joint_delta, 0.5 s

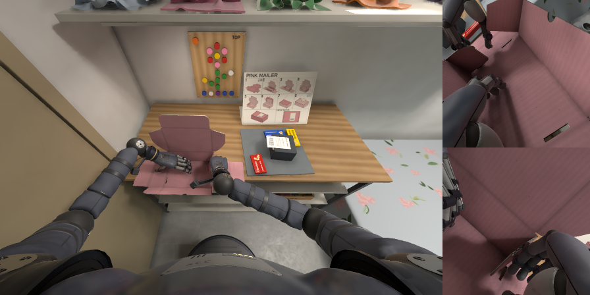R joints 24 15 -67 102 -18 -71 65, 476 31 814, 26 4 -96, 95 15 26, 20, tips 15 29 124, 21 64 125, 4 65 125, -12 65 122, -28 67 109. L joints 22 35 -26 78 78 -81 -83, 476 239 778, 1 -2 -100, 4 100 -2, 96, tips 15 37 105, 21 -130 107, 4 -130 108, -13 -131 104, -31 -125 83. Torso joints 745. Base. Head 0 53. Camera 122 0 1449, 61 0 -79, 0 -100 0

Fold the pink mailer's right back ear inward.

R510386483365367486591501t500500500i501499501m500500500r500500500l500500500 L503496488497478505514500t501501499i500500500m498505503r500500500l500500500 B500500500
